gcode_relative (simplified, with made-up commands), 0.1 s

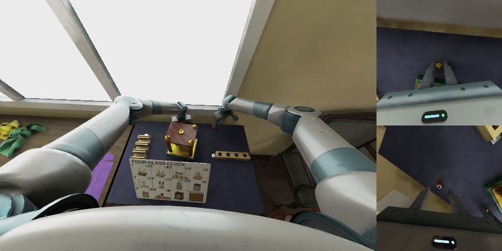R 710 -179 855, 12 8 -99, -54 84 0, 60. L 668 87 796, 0 0 -100, 24 -97 0, 26. Base. Camera 131 4 1630, 58 4 -81, 7 -100 0

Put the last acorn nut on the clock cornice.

T2 G91 G1 X0.0 Y0.0 Z0.0 A0.0 B0.1 C0.0 S1.2
